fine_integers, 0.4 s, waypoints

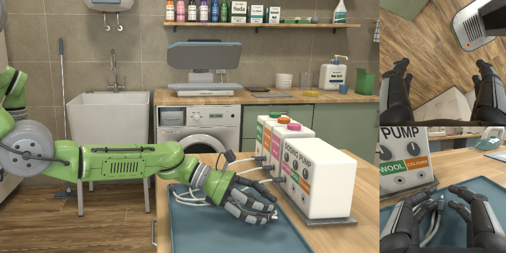R 202 -743 37, -23 -91 -34, -97 24 0, 21, tips 19 -19 147, 18 19 146, -18 18 146, -18 -19 146. L 385 -57 35, 0 0 -100, -86 51 0, 126, tips 18 74 147, 18 -74 147, -18 -74 147, -18 74 147. Base. Camera -464 -622 400, 96 8 -26, 8 -100 1
20222,-74260,3748,12495,-15931,8703,2114,1852,-1858,14658,1842,1856,14621,-1842,1849,14605,-1842,-1933,14626,38544,-5709,3532,15464,-27331,-8,12610,1842,7401,14657,1842,-7408,14653,-1842,-7408,14653,-1842,7409,14653,0,0,0

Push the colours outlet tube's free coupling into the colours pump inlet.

18742,-73886,3172,12517,-15926,8685,2279,1851,-1900,14670,1842,1938,14641,-1842,1935,14625,-1842,-1933,14626,38527,-5692,3533,15467,-27335,-14,12610,1842,7402,14656,1842,-7410,14652,-1842,-7410,14652,-1842,7410,14652,17,10,2
